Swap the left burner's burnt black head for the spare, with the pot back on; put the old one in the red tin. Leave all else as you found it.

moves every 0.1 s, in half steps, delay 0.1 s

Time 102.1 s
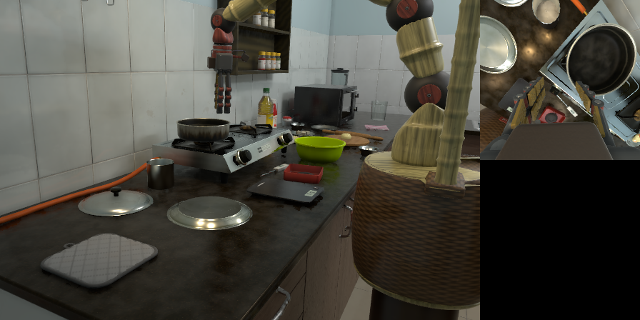C514 R484539594497600507470493595070e573430542

R548480478
R522490490
R508496497
hold
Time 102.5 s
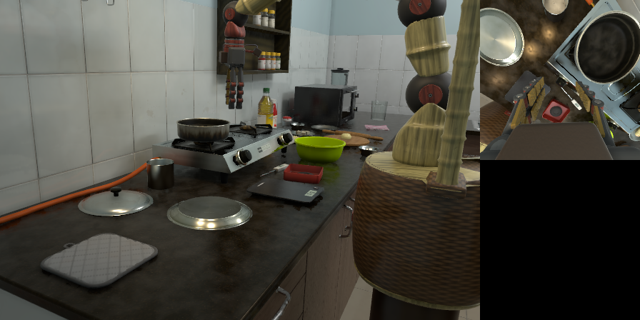C514 R494534588497600507470493595070e581425538

hold
hold
hold
R504498501
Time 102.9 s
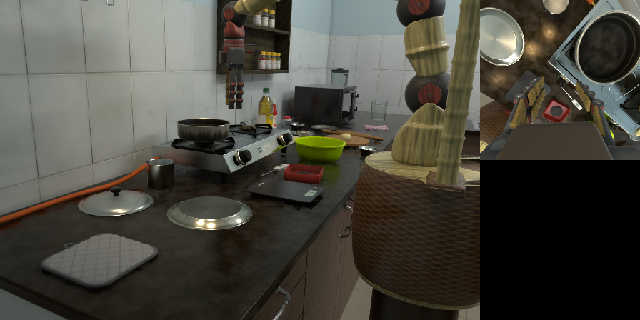C514 R494535588498600506470493595070e581425538

R505498504
R505498507
hold
hold
